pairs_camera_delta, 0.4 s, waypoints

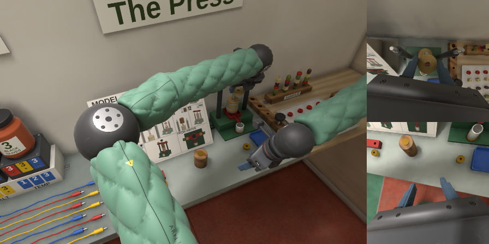R 213 128 738, -30 40 87, 71 -51 48, 61. L 218 -132 883, -4 29 96, 98 -17 10, 48. Base. Camera 725, -6 -72 -69

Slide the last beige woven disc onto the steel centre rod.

R: position x=+0 y=+0 z=+1 rotation rx=+0.0 ry=+0.1 rz=-0.1 | L: position x=-11 y=-10 z=+27 rotation rx=-0.1 ry=+0.1 rz=+0.0 grip=-7 | base forward=+0 left=+0 turn_left=+0.0
